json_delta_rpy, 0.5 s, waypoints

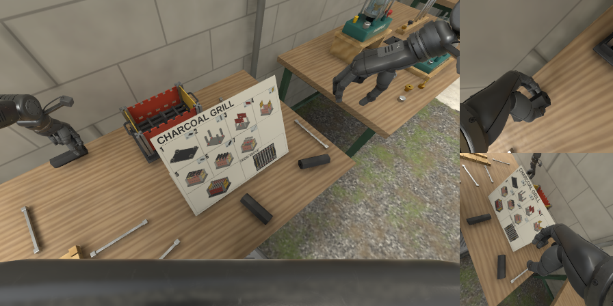R 441 -299 1102, 0 0 -100, 32 95 0, 40, tips 15 19 124, 23 74 126, 7 74 125, -10 41 67, -21 39 60. L 457 546 846, -37 -23 -90, -77 -46 44, 29, tips 15 -22 124, 24 -66 125, 7 -67 126, -10 -42 57, -22 -41 52. Base. Head 0 58. Camera 61 1 1456, 53 0 -85, 0 -100 0

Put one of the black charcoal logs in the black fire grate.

{"right": {"position": {"x": 0.3, "y": -0.4, "z": -0.2}, "grip": 0.41, "thumb": {"thumb_x": 0.1, "thumb_y": 0.1, "thumb_z": 0.0}, "index": {"index_x": 0.0, "index_y": 0.1, "index_z": 0.0}, "middle": {"middle_x": 0.0, "middle_y": 0.1, "middle_z": 0.0}, "ring": {"ring_x": 0.0, "ring_y": 0.0, "ring_z": -0.6}, "little": {"little_x": -0.2, "little_y": 0.0, "little_z": -0.3}}, "left": {"position": {"x": 25.6, "y": -103.4, "z": 87.1}, "rotation": {"roll": -0.1, "pitch": -1.0, "yaw": -34.7}, "grip": 0.15, "thumb": {"thumb_x": 1.8, "thumb_y": -18.2, "thumb_z": -4.0}, "index": {"index_x": -1.2, "index_y": 8.2, "index_z": -2.1}, "middle": {"middle_x": -0.6, "middle_y": 9.5, "middle_z": -3.4}, "ring": {"ring_x": -0.1, "ring_y": 0.5, "ring_z": 0.0}, "little": {"little_x": 0.7, "little_y": 0.7, "little_z": 0.6}}, "base": {"forward": -0.2, "left": 0.1, "turn_left": 0.0}}
